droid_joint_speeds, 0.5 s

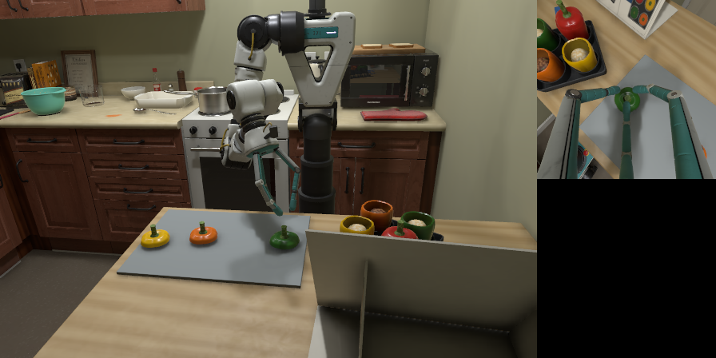R joints 13 12 -17 131 25 -104 118, 534 -115 102, 46 32 -83, 14 -95 -29, 28, tips 0 -20 199, 18 10 200, -18 11 200. Torso joints 454. Base. Camera 1356 -89 544, -91 -7 -40, -5 100 -4

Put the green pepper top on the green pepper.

[-0.06, 0.00, -0.01, -0.04, -0.03, 0.09, -0.03, 0.84, 0.000, 0.000, 0.000, 0.000, 0.000, 0.000, 0.000, 0.000, 0.000, 0.000, 0.000, 0.000, 0.000]
